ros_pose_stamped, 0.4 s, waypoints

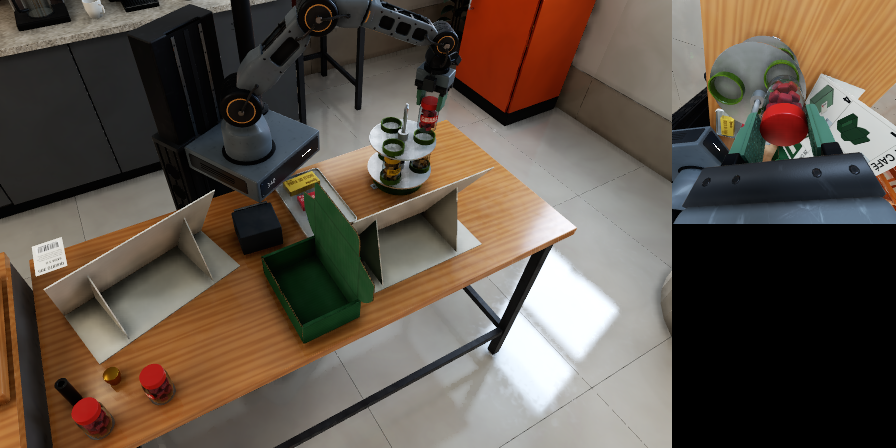R 465 354 1100, 0 -2 -100, 100 4 0, 51. Base. Camera 913 -803 1864, -38 57 -73, 83 56 0
pose: {position: {x: 0.4654, y: 0.3539, z: 1.0998}, orientation: {x: 0.692, y: 0.722, z: -0.006, w: 0.005}}
gripper: {position: 0.0507}
base: {forward: 0.0000, left: 0.0000, turn_left: 0.000}

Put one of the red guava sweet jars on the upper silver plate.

pose: {position: {x: 0.4629, y: 0.3595, z: 1.0877}, orientation: {x: 0.690, y: 0.723, z: -0.002, w: 0.001}}
gripper: {position: 0.0408}
base: {forward: -0.0001, left: 0.0000, turn_left: 0.000}
